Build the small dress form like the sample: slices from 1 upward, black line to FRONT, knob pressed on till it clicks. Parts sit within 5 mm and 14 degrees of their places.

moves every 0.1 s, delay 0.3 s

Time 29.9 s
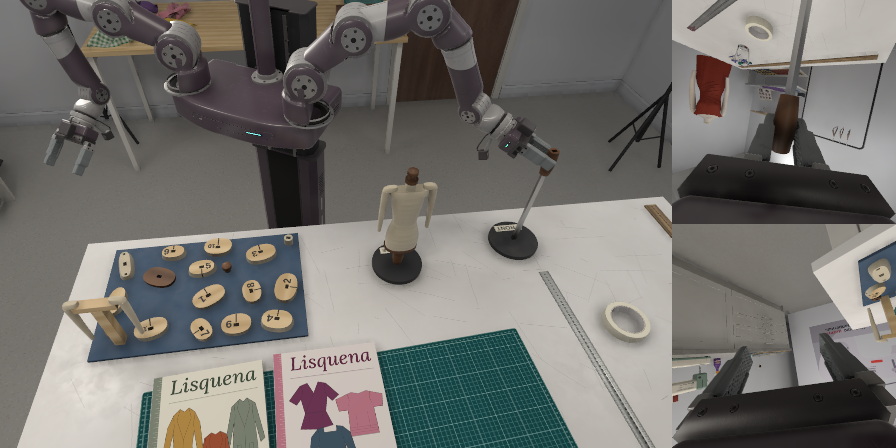C547 R308697486468558425592501461094e322595530 L632668460581533452551500586029e547589491

L499546500
L499546500
L498547500
L499546500
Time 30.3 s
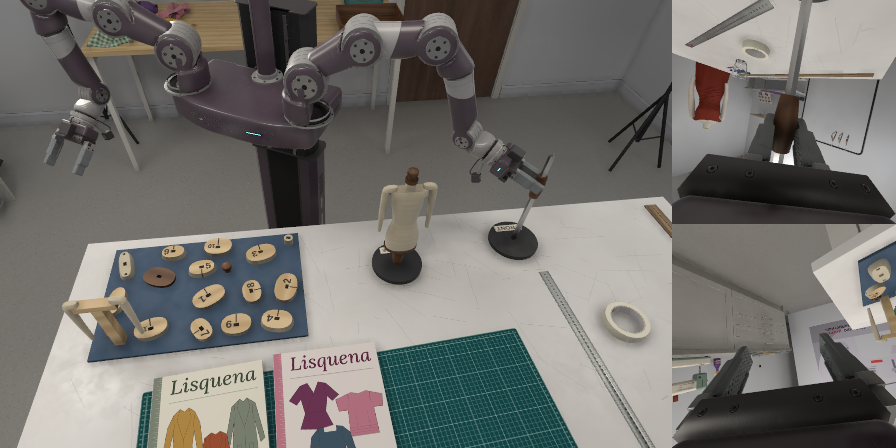C547 R308697486468558425592501461094e322595530 L632687460581533452551500586029e554604490

L499546500
L499546500
L498544500
L498540500
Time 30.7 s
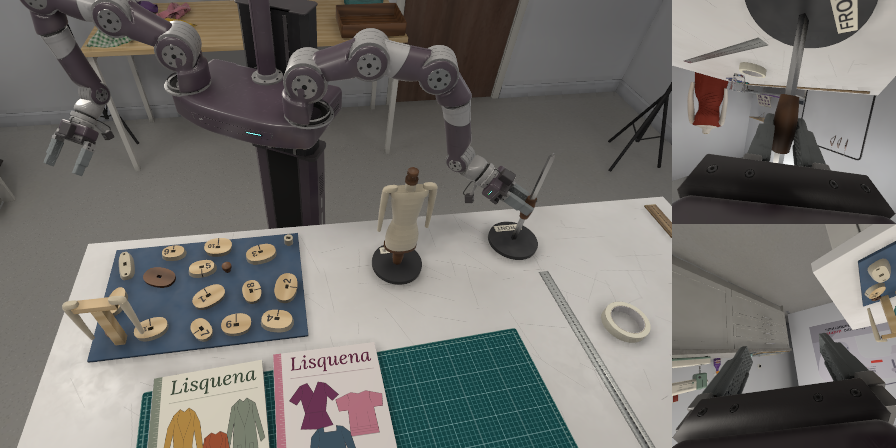C547 R308697486468558425592501461094e322595530 L632707460581533452551500586029e557622490

L499531500
L499519500
L499508500
hold
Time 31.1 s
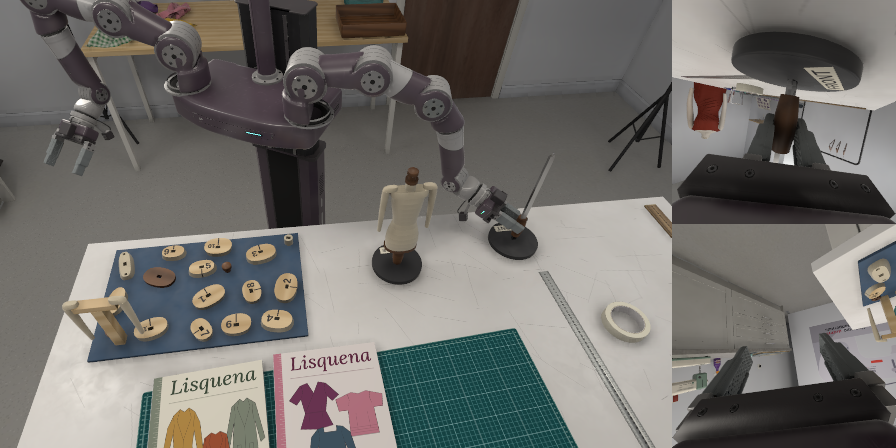C547 R308697486468558425592501461094e322595530 L632725460581533452551500586029e557641490

hold
hold
R507503492501495500480 L499501500500500501514
R514507484501489499500
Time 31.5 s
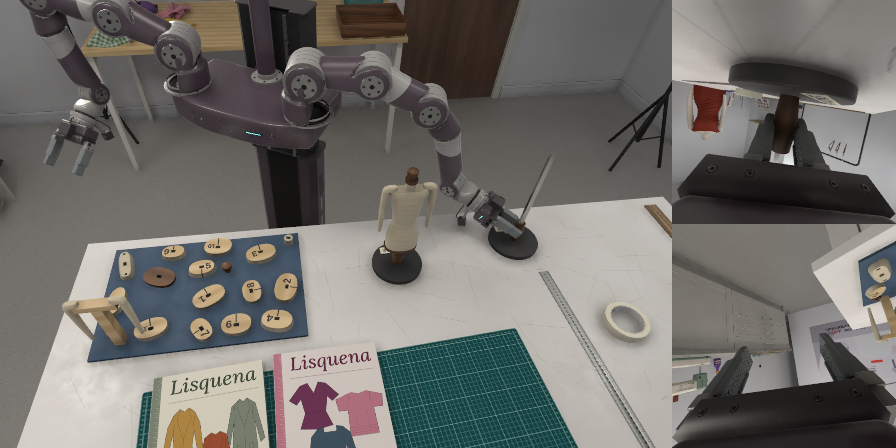C547 R308697486468558425592501461094e322595530 L632728460581533452551500586029e557646490

R524512473502481499500
R531516465503474499500 L498498500
R538519461503471499500 L489496505
R541520459503469499500 L479494511
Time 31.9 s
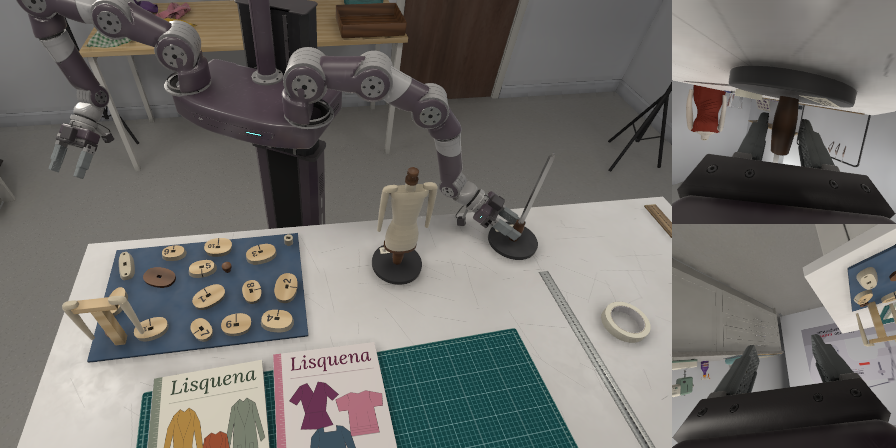C547 R312699482477559422596500471074e322596528 L632728460581533452551501586043e557646490

R543520459503468500500 L469492516502501501500e505477511
R543520461504468500500e504509473 L462493516505503504500e504472513
R543520461504468501500e516514451 L451495511512508509500
R544520461504469501500e519516449 L440499505518512513530
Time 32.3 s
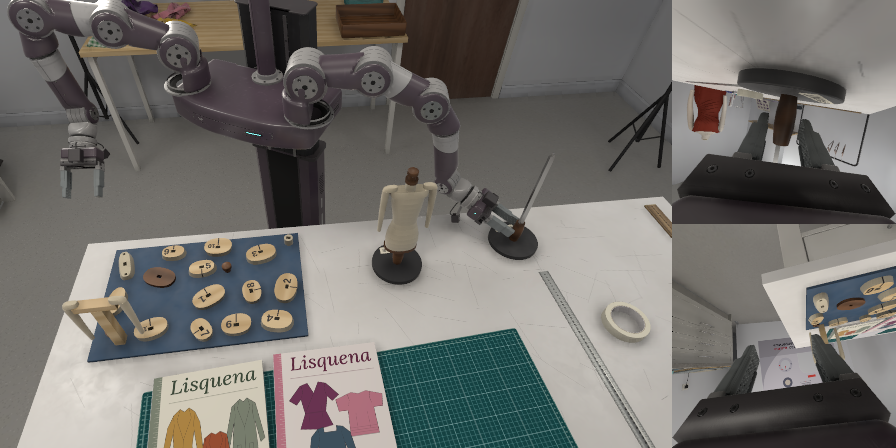C547 R328707465510562422599500513074e322602514 L626727463581534452551500586043e557643492

R544520461503469502500 L432502505521515514500
R545521462503469502500 L427506507521515515500
R546521462502469503500 L425507508519515515500
R546520463502469504500 L425508507517514515500
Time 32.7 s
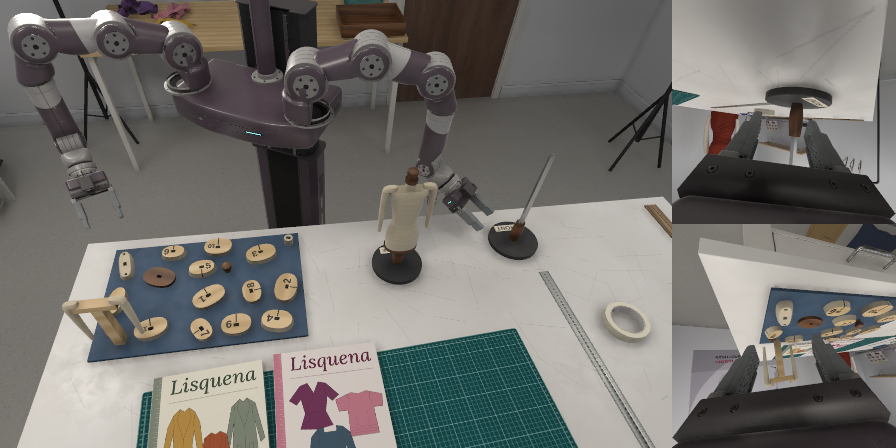C547 R346716450542566438583499555074e328608493 L604726467570554452561492579072e557629495

R545520466502470505500 L425509503514513516500
R541518469502473505500 L425508499512512516500
R531515476501479504500 L425506494510512516500
R520510485500486502500 L425505489508512515500
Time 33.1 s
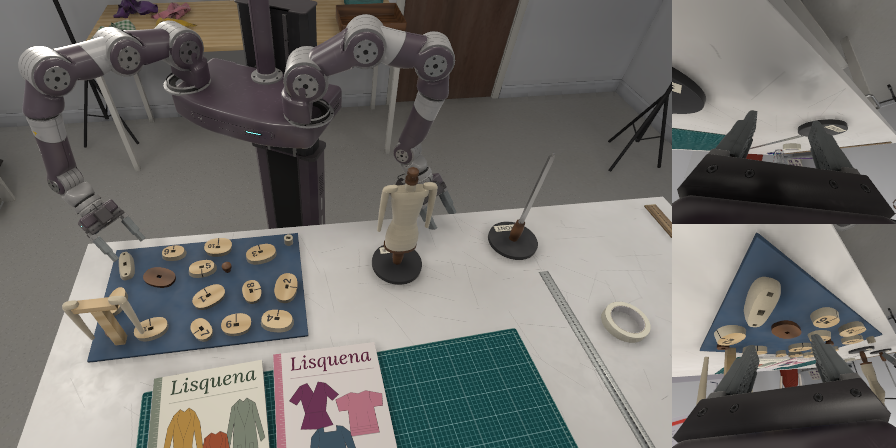C547 R365725434561571464551500586074e341617474 L574729470547577458577487563073e555617495

R510505493500493501500 L426503485508514514500
L426501483507516513500
L428500479507518510500
L430500476506520508500
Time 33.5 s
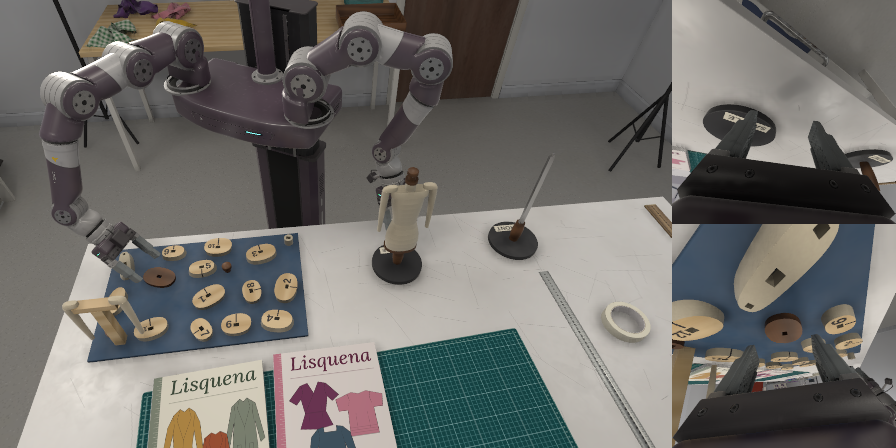C547 R377731426565574483526500597074e353626464 L544732466523590463588497548073e552614487

Re500500501 L434499471504523504500e453507421
L438499465501525501500
L441499459497526499500
L443498455493526498500
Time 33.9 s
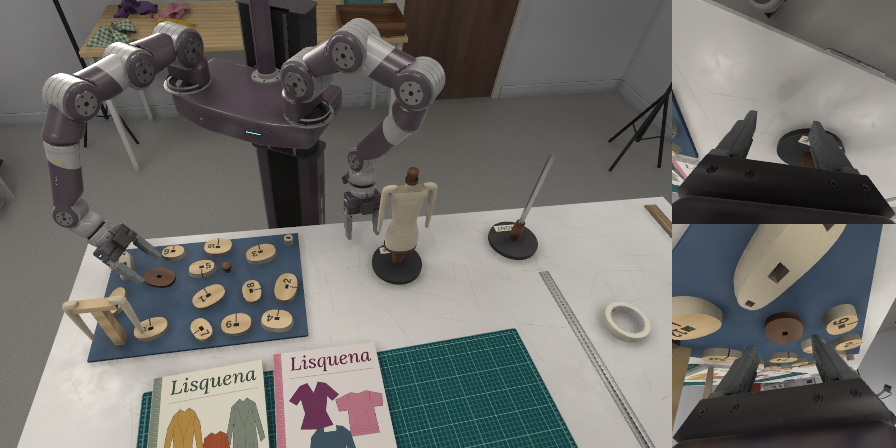C547 R377731425565574483525500597074e354626463 L515732457502595470597506524073e542615462

L444496454490524499500
L443494454488521500500
L441492455487520501500
L439490458488519502500
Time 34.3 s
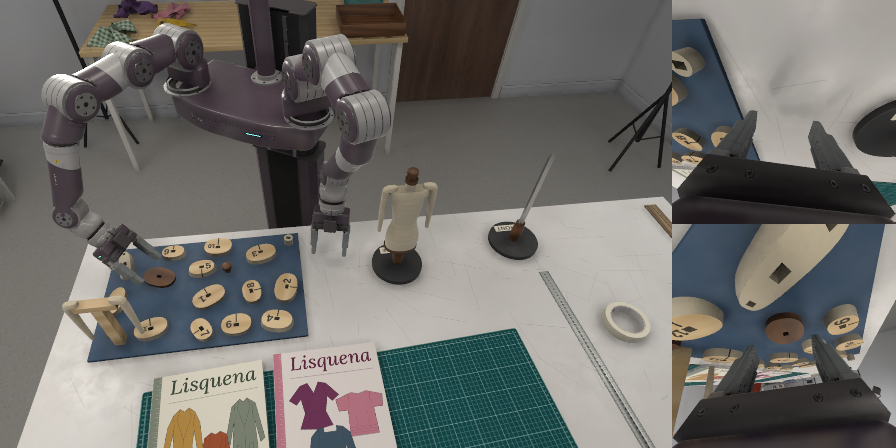C547 R377731425565574483525500597074e354626463 L492732439493594467599503488073e512616433

L437488463489519504500
L435487467489519505500
L432487473490520506500
L430489480492521506500
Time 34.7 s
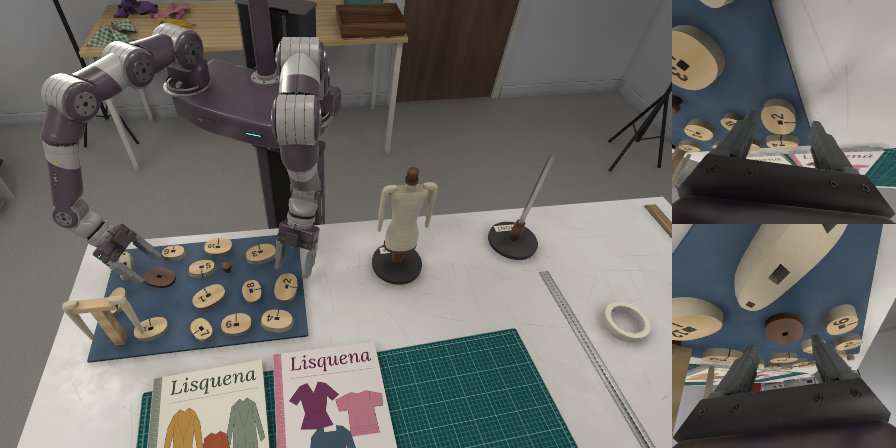C547 R377731425565574483525500597074e354626463 L468729421482588456592500462073e480614426

L430497488493523506500
L434504495494523506500
L449507499496519505500
L466506500497513505500
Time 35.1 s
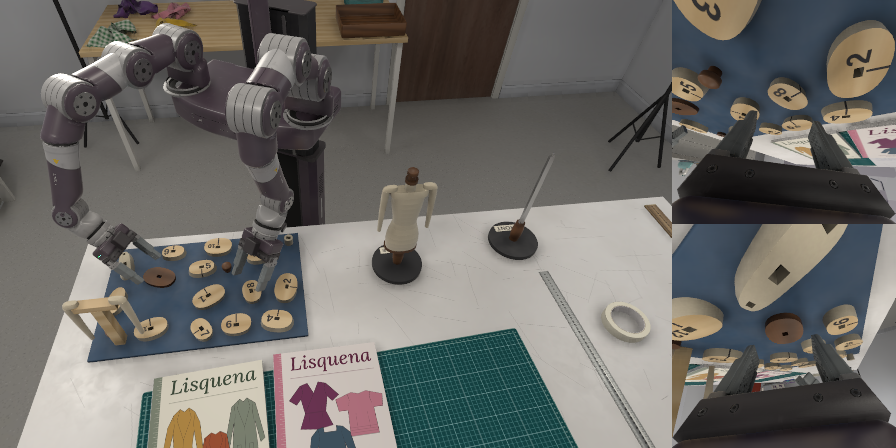C547 R377731425565574483525500597074e354626463 L440725411463580453578500437073e460611428

L482503500
hold
hold
hold
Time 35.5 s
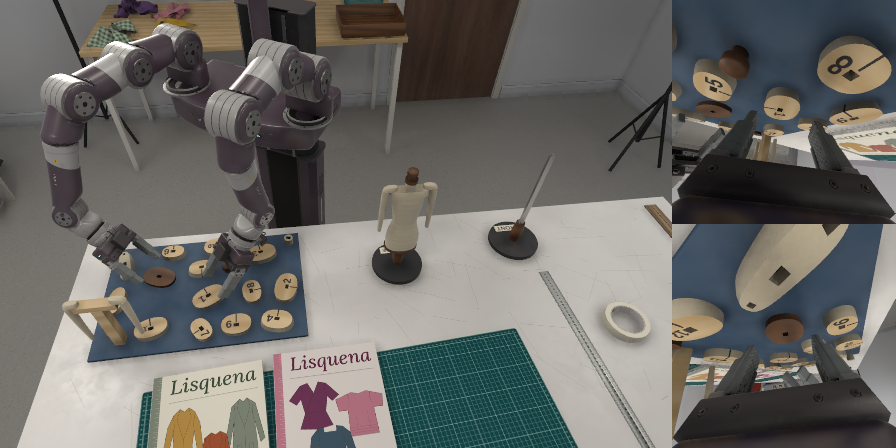C547 R377731425565574483525500597074e354626463 L421728410448575459561500421073e450616430

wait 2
R501498501 L501500501
hold
L501499501
hold
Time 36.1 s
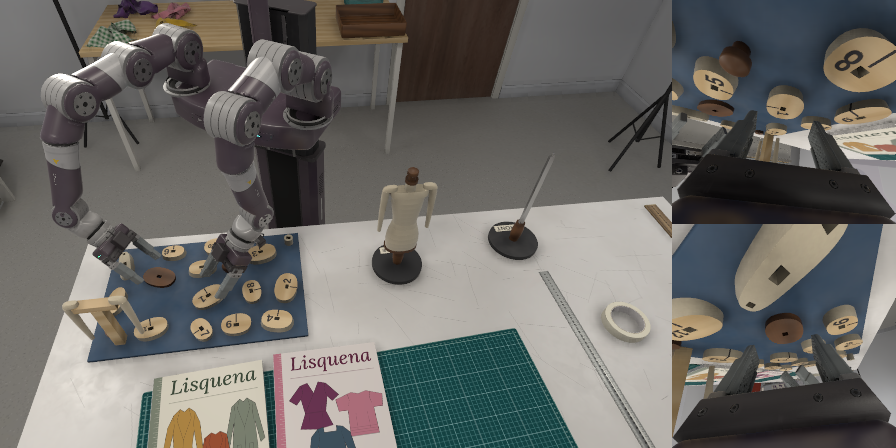C547 R377731425565574483525500597074e354626463 L420728410447574459561500421073e450616430

hold
R508506501 L495508497
R515513500 L489517493499501500500
R517517499 L487521491
R515516498 L489518492
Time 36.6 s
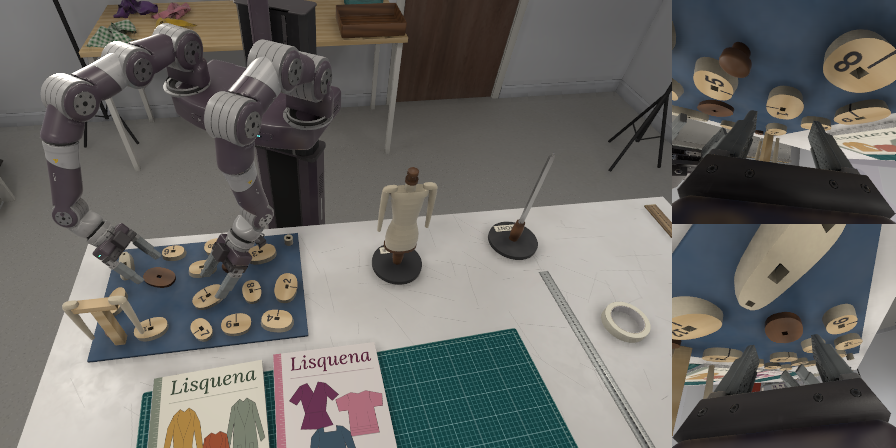C547 R377731425565574483525500597074e354626463 L420729410447574459561500421073e450616430

R509510499 L494511496
R504503500499500500460 L498503500500500500460
R501499501499500500460 L500499501500500500460
R501499501500500500460 L500499501500500500460
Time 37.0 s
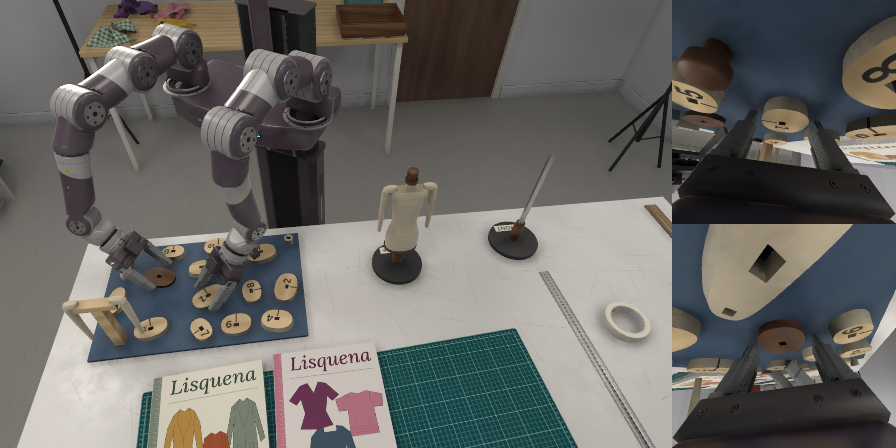C547 R383738425565574484525499597074e358631461 L415737406447574459560500420073e447624430

R500499500500500500490 L500499500500500500490
R500497500500500500490 L501497501500500500490
R500487501500500500490 L501487501500500500490
R501474501 L501475501
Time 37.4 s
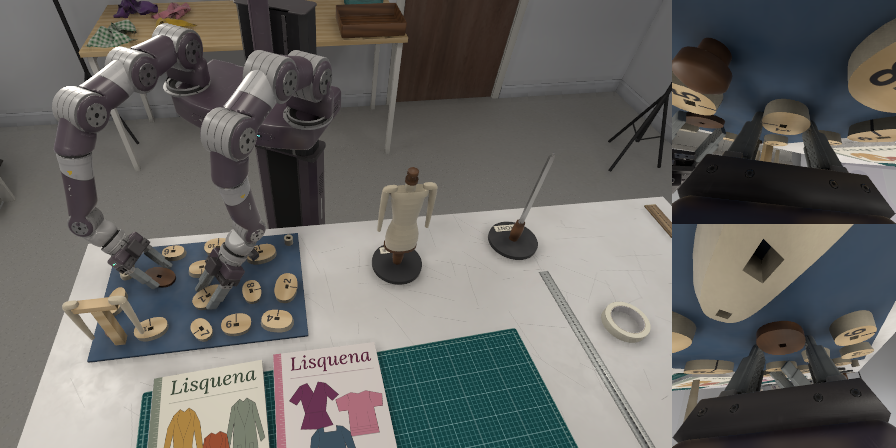C547 R384738425565574483525500597057e358632461 L415737406447574460560500420056e446625430

R504460499500501500500 L501463499500504501500
R508449497501502500500 L502456497500510503500
R514442492503504500500 L506451491500517505500
R520438488503506500500 L510448487500523506500
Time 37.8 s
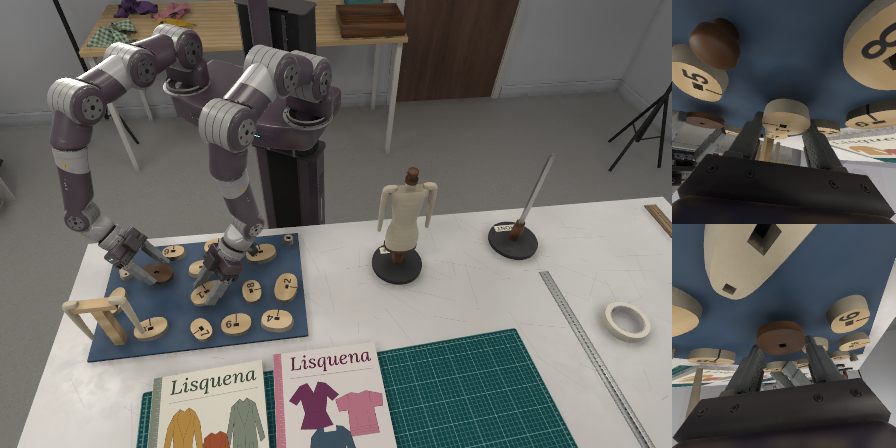C547 R384731424565574483526500597057e358627461 L415731406447574460560500420056e446620431

R525436485503507500500 L515447484499525506500
R526436485502507500500 L518447484498526505500
R526436486501507500500 L518446484497527504500
R525436487501507500500 L519443484496528503500
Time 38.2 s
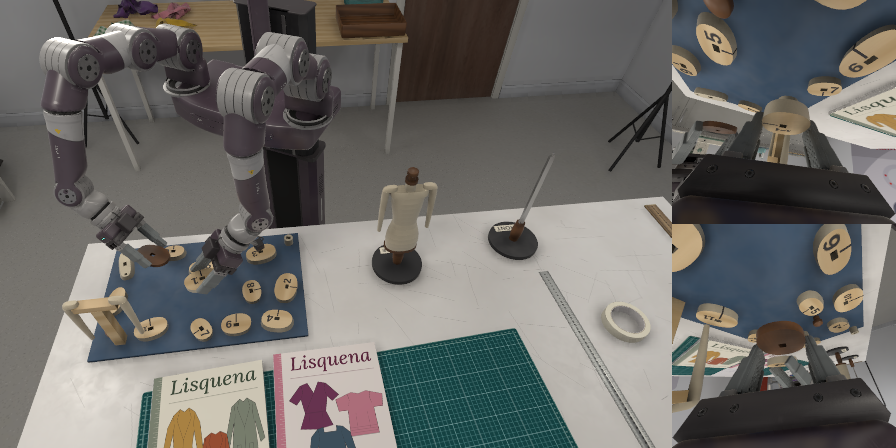C547 R389708420563575480533498594057e364606463 L417710402434570475538503407056e458604429

R525436487500508499500 L521441484497529501500
R526436487499508499500 L523439483498529499500
R526436488499509499500 L525439484499529497500
R526436488498509500500 L526439485499529496500
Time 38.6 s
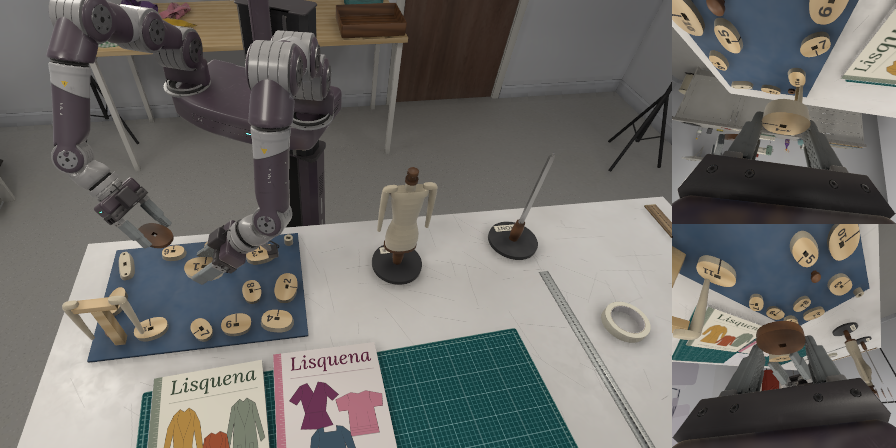C547 R400682414559577475543496590057e375585469 L425688395425566499500499400056e472590429

R525439490498508500500 L526441487499528495500
R523444491497508499500 L524445489499525494500
R517456493497506499500 L518457492499519495500
R511469496498504499500 L512471496500513496500
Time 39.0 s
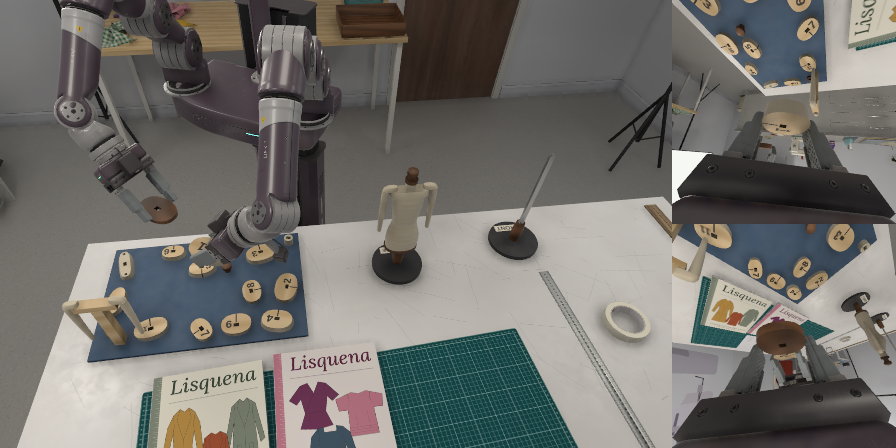C547 R411656408555576466554498584057e385570481 L435663389434570527460498408056e477584431

R505484499499502499500 L506485499500507498500
hold
hold
hold
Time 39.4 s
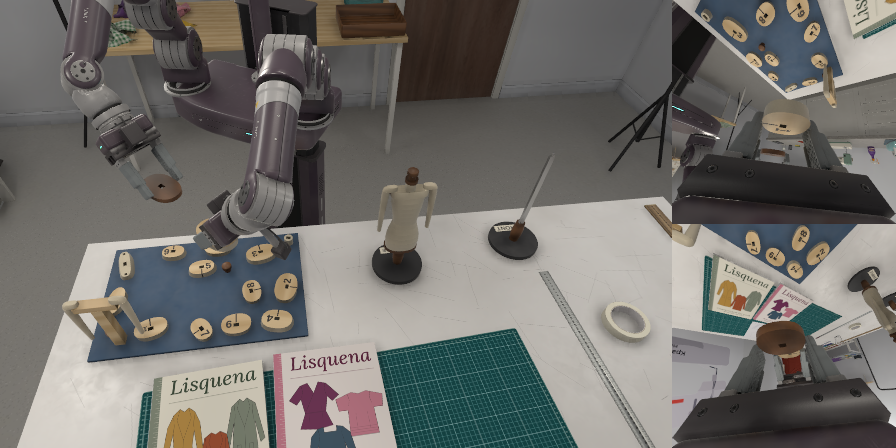C547 R417640405553575459561500579057e390563489 L443647385447574540440500420056e477587429

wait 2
R499499502 L499498502
L498498502
hold
R499499502
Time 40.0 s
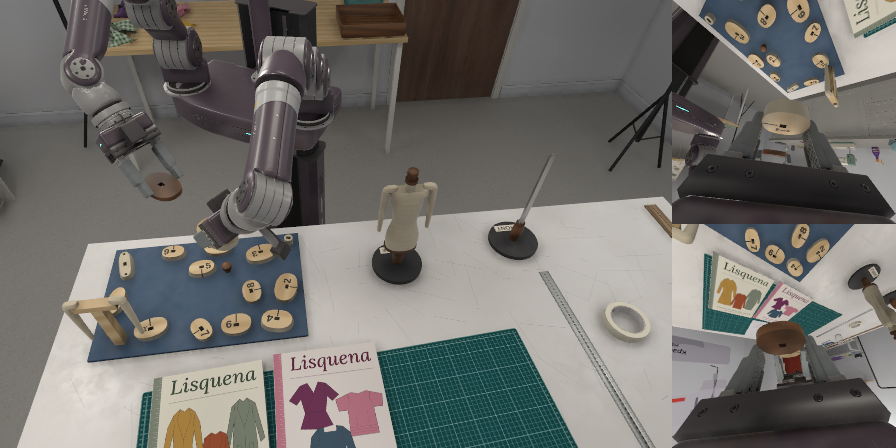C547 R417639405553574459561500579057e391562490 L443647385447574541439500421056e477588428

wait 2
B499502502
R499499502 B498507507
B495515514
L503499502 B492523522
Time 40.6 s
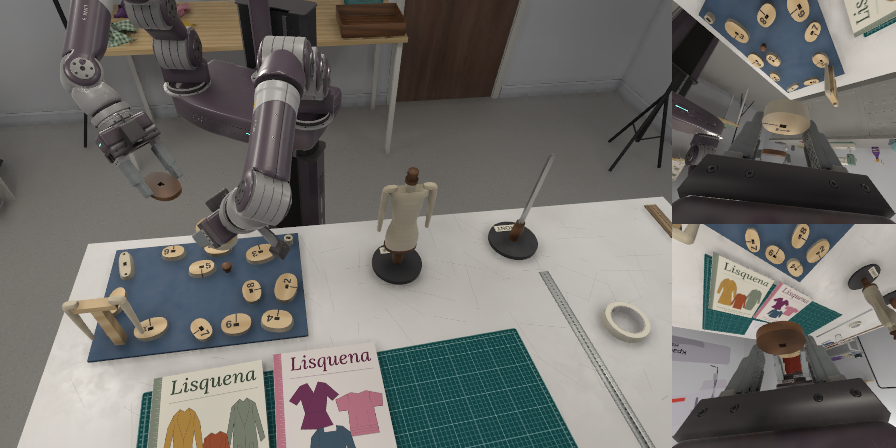C547 R417639405553574459561500579057e391562490 L442647385447574541439500421056e477588428

L505500502500500501500 B488532531
B485539538
L504499501 B483546544
B480551550
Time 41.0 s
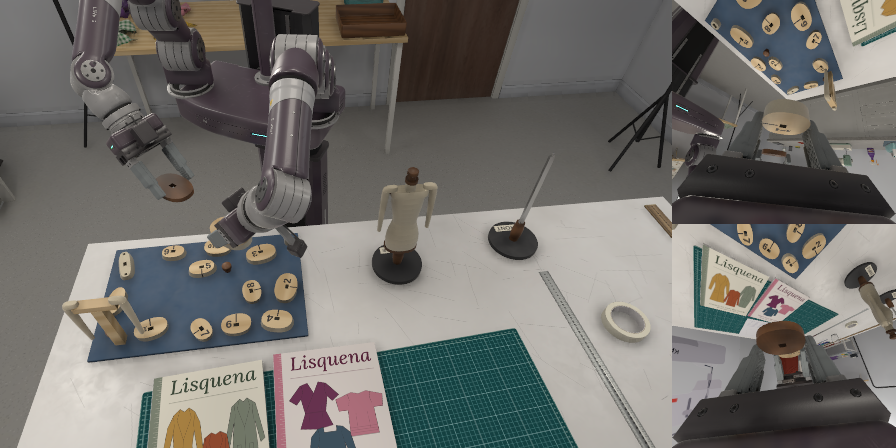C547 R426639404555574461558500581057e398562488 L452647385446575539442500419056e486588429

B478555555
B476560560
B475564564
B473566566
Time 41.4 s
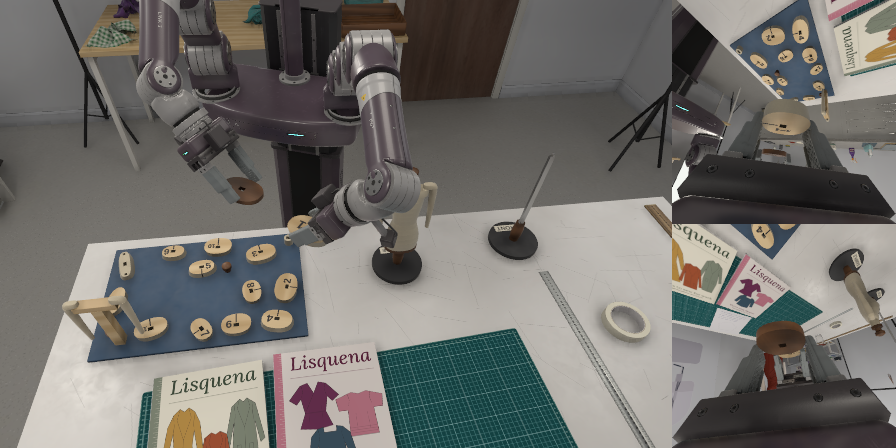C547 R462639403559574468548500588057e422562483 L490647387441574532452500412056e518587435

B472568568
B473568568
B473568567
B473566566
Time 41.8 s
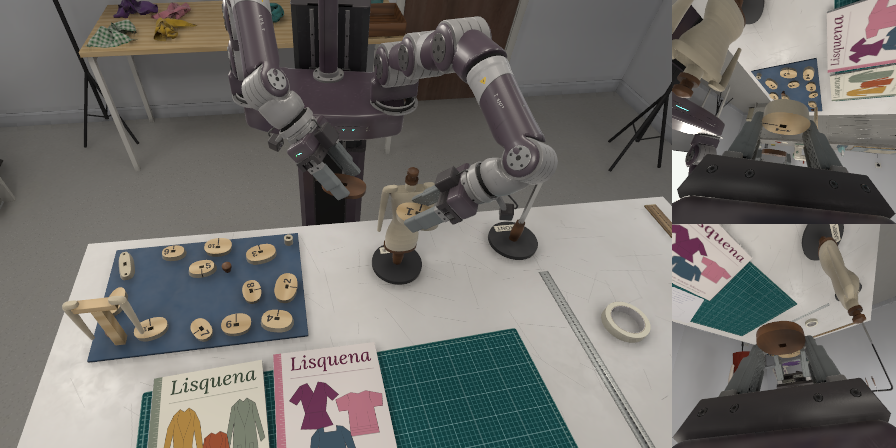C547 R512639409564574479531500595057e459562480 L543647398436574521469500405056e561587451

B474564564
B476561560
B478557556
B480551551
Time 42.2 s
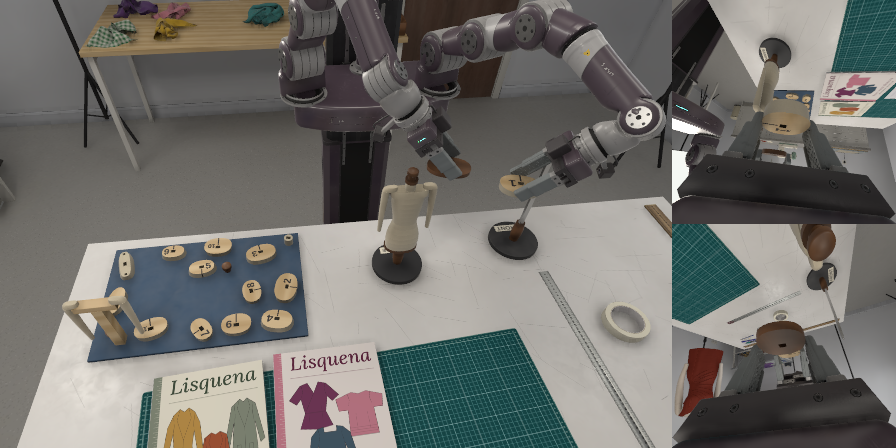C547 R565639425566574492512500599057e498562485 L597647421433574508488500401056e604587476

B482546545
B485540539
B488532532
B491524524
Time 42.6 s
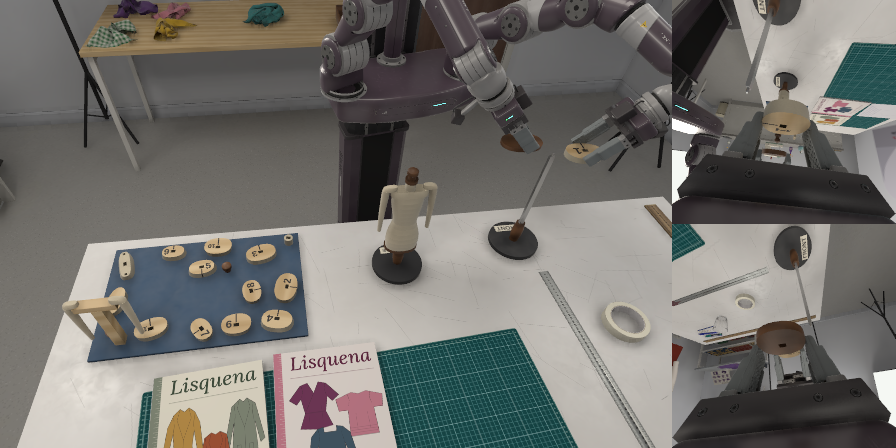C547 R606639448567575503496500600057e530562495 L639647448433574497504500400056e636588503

B494516516
B497508508
hold
hold
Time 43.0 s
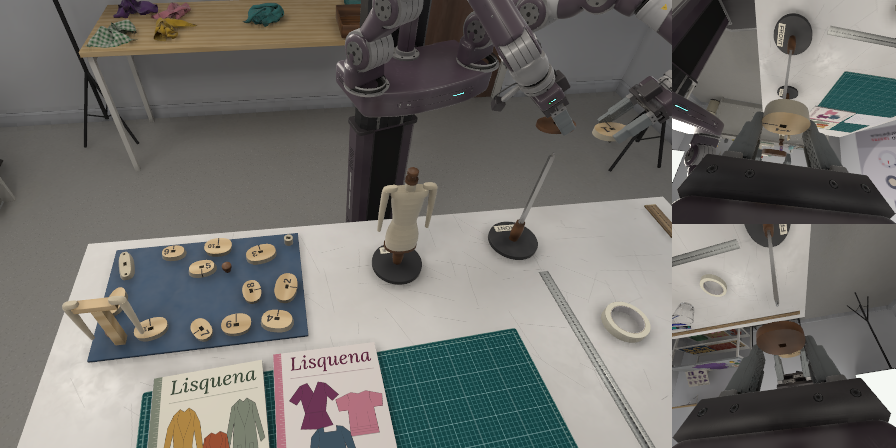C547 R628639463566574509486501599057e548562503 L660647467433574491514500401056e653588522

hold
hold
hold
hold
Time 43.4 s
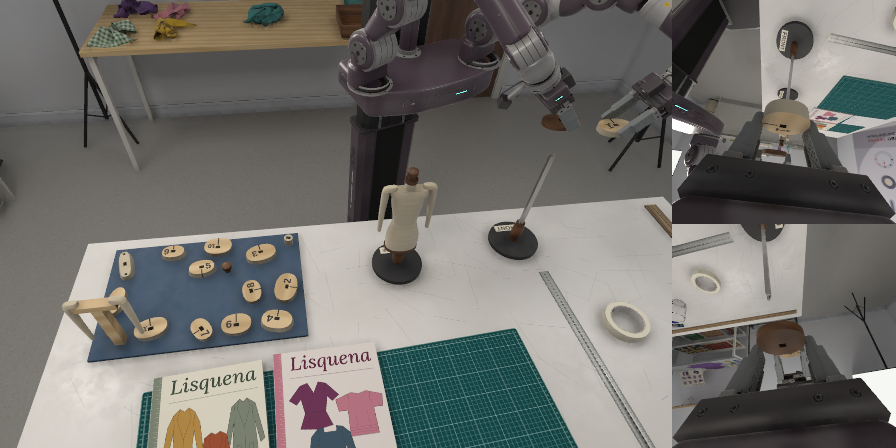C547 R630639465566574510485500599057e550562504 L662647470434574490515500401056e655588524

hold
hold
R499506498
R501515497500501500500
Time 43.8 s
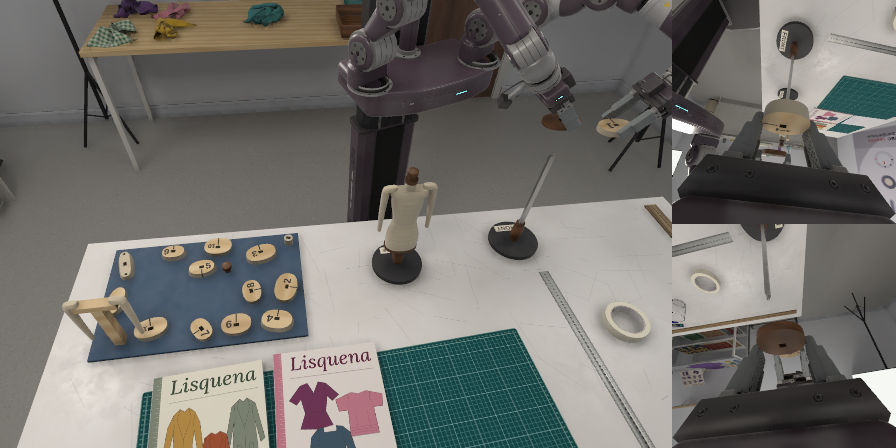C547 R631639466566574510485500599057e551562504 L663647470434574490515500401056e655588525

R504524495500502500500
R505528494500502500500
R503526494
R501519496500501500500
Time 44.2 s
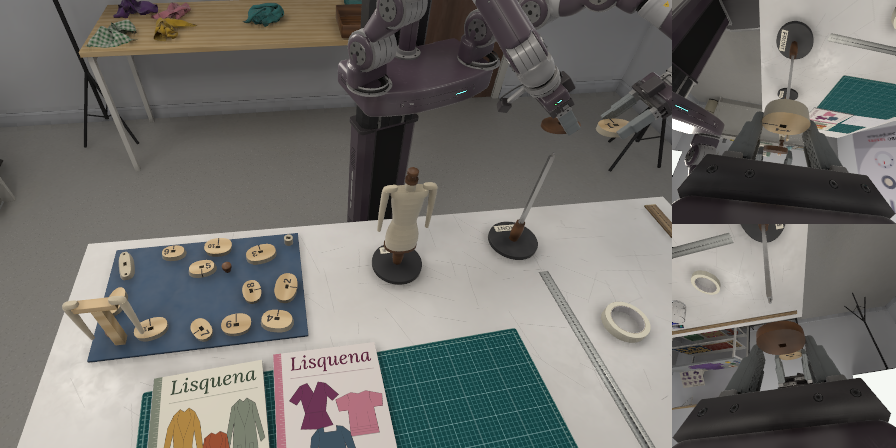C547 R631642465566574510485500599057e552563503 L662647470434574490515500401056e655588525

R499510498
R499504500
hold
hold
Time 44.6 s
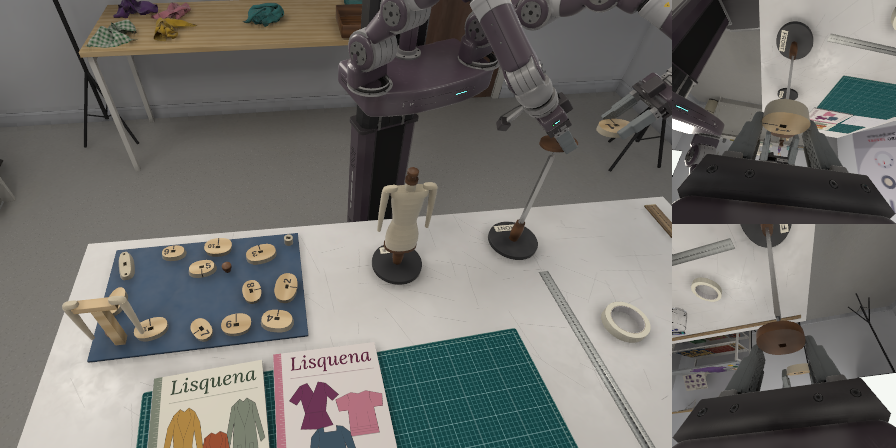C547 R633653462566575509487500599057e556568498 L663647470434574490515500401056e655588525

R498499501
hold
hold
R497501501500501499500
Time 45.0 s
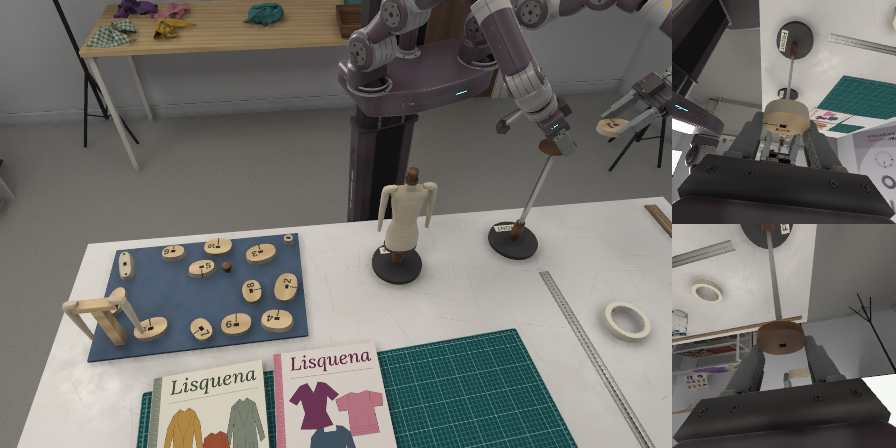C547 R633654462566575509487500599057e557569498 L663647470434574490515500401056e655588525

R496504501
R496507501
R497509501
R498510501
R499510500
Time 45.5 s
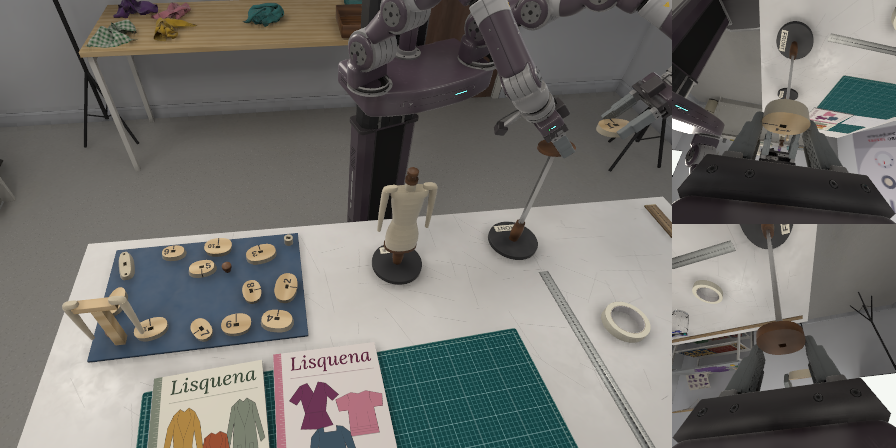C547 R632655462567574508488500599057e557569498 L662647470434574490515500401056e655588525

R499512501
R498516501
R498526501
R499536500
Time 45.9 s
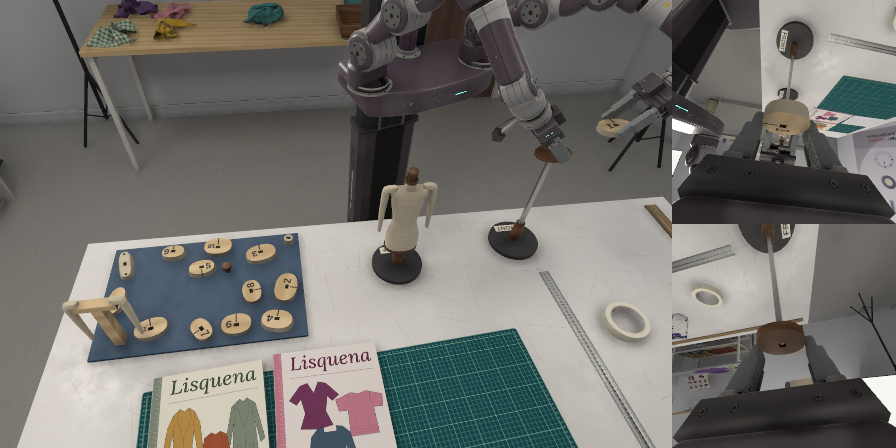C547 R632660462567574508488500599057e558571496 L662647470434574490515500401056e655588525

R499543500
R499544500
R498544501
R498544501
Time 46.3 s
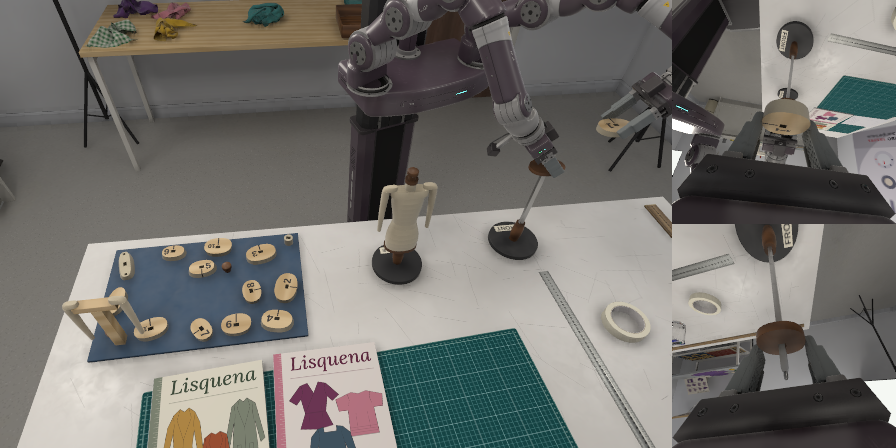C547 R632672462567574509488500599057e561576492 L662647470434574490515500401056e655588525

R498544501
R498544500
R498544500
R499543500
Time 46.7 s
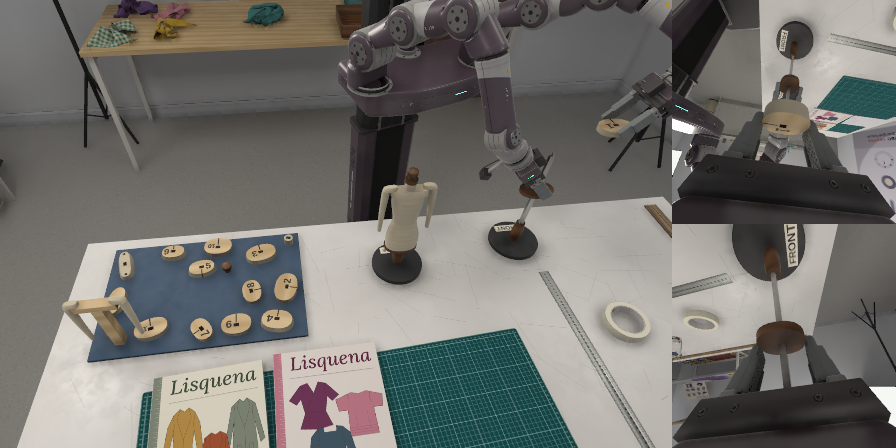C547 R632691462567574509488499599057e567588486 L662647470434574490515500401056e655588525

R499540501
R499534501
R498524501
R498514500
